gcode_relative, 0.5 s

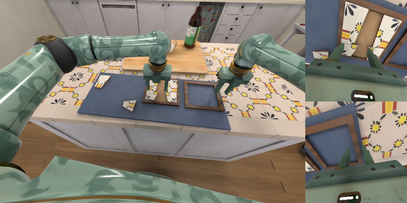R 541 -242 958, 0 0 -100, 6 -100 0, 36. L 502 61 961, 1 -1 -100, 9 -100 1, 69. Base. Head 11 54. Camera 137 13 1366, 57 11 -81, 18 -98 0

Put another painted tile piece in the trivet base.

T2 G91 G1 X-72.0 Y91.5 Z-4.5 A0.2 B0.3 C-2.4 S69.5
